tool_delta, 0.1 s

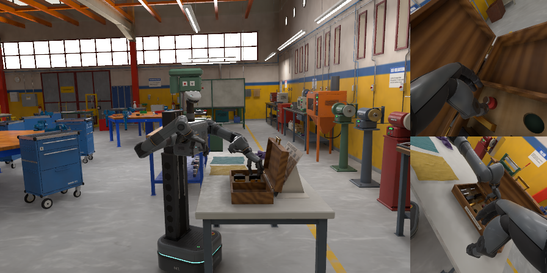R -50 383 1815, 1 100 0, 93 -1 38, 60, tips 17 9 124, 27 85 125, 6 85 125, -13 40 67. L 303 526 1876, 5 100 -5, -73 7 68, 40, tips 17 -19 124, 26 -75 125, 6 -75 124, -13 -40 66. Base. Camera 1429, 0 15 99, 100 3 0

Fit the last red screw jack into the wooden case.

R500500500500500500499t500500500i500500500r500500500 L499504497500500500509t500505500i501495500m500495500r500500500 B500500500
